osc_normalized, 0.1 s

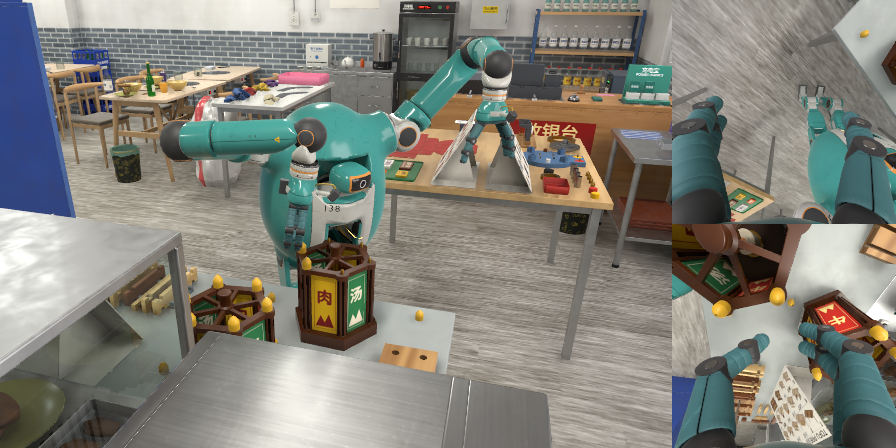R 439 -260 268, -5 -16 -99, 93 -37 2, 32, tips 0 -25 146, 12 24 147, -12 24 147. L 340 328 370, 0 0 -100, 0 -100 0, 126, tips 0 75 145, 12 -74 147, -12 -74 147. Base. Camera 1453 -594 756, -85 36 -39, 39 92 0

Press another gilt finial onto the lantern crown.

[-0.016, -0.140, 0.009, 0.020, 0.004, 0.066, 0.49, 0.000, 0.000, 0.000, 0.000, 0.000, 0.000, 0.000, 0.000, 0.000, 0.000, 0.000, 0.000, 0.000, 0.000, 0.000, -1.00, 0.000, 0.000, 0.000, 0.000, 0.000, 0.000, 0.000, 0.000, 0.000, 0.000, 0.000, 0.000]
